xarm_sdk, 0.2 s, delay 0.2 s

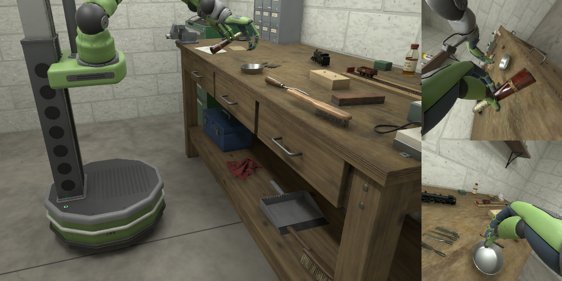R 698 -342 1007, 38 -14 -92, 58 -73 35, 2, tips 16 32 147, 23 49 144, 6 49 144. L 673 -128 1008, 57 -18 -80, -5 97 -25, 23, tips 15 -24 147, 23 -62 144, 6 -62 144. Camera 90 -1688 1230, 27 87 -41, 95 -30 -1
right.set_servo_cartesian([697.7, -341.9, 1007.2, 158.9, -11.2, 42.5])
right.set_gripper_position(12)
right.move_thumb(16.0, 32.2, 146.5)
right.move_index(23.3, 48.9, 144.0)
right.move_middle(6.2, 48.8, 144.4)
left.set_servo_cartesian([672.8, -127.7, 1008.2, -162.5, 33.1, -167.2])
left.set_gripper_position(168)
left.move_thumb(14.9, -23.6, 146.7)
left.move_index(23.0, -61.8, 143.9)
left.move_middle(5.8, -62.0, 144.2)

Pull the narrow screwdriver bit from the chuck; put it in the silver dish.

right.set_servo_cartesian([688.5, -360.6, 966.9, 154.6, -9.1, 44.3])
right.set_gripper_position(0)
right.move_thumb(17.0, 37.2, 146.3)
right.move_index(22.9, 45.8, 142.7)
right.move_middle(6.1, 46.4, 143.2)
left.set_servo_cartesian([672.7, -127.8, 1008.7, -162.5, 33.2, -167.2])
left.set_gripper_position(59)
left.move_thumb(16.4, -46.4, 145.6)
left.move_index(20.9, -44.9, 137.0)
left.move_middle(5.3, -52.5, 139.7)
